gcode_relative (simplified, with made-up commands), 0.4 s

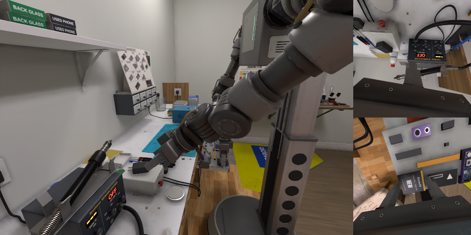R 216 46 36, 0 0 -100, -7 -100 0, 67. L 474 461 259, 75 -6 -66, 19 97 13, 0. Base. Camera 329 843 528, 16 -94 -30, -99 -16 -3

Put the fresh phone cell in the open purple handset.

T1 G91 G1 X0.2 Y0.1 Z-0.9
T2 G91 G1 X0.0 Y0.0 Z0.0 A0.0 B0.0 C0.0 S0.3
